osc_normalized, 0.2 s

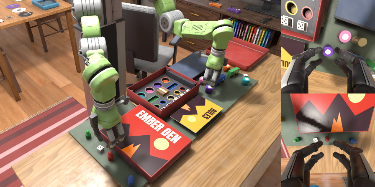R 523 -438 929, 0 0 -100, 100 -1 0, 26, tips 18 -21 146, 18 21 147, -18 21 147, -18 -21 147. L 549 143 875, 0 0 -100, -25 97 0, 32, tips 18 24 147, 18 -24 147, -18 -24 146, -18 24 147. Base. Camera 969 -731 1546, -55 54 -63, 70 71 0

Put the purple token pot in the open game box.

[0.000, 0.000, 0.000, 0.000, 0.000, 0.000, 0.58, 0.000, 0.000, 0.000, 0.000, 0.000, 0.000, 0.000, 0.000, 0.000, 0.000, 0.000, 0.000, 0.002, -0.002, -0.060, 0.000, 0.000, 0.000, 0.50, 0.000, 0.000, 0.000, 0.000, 0.000, 0.000, 0.000, 0.000, 0.000, 0.000, 0.000, 0.000, 0.000, 0.000, 0.000]
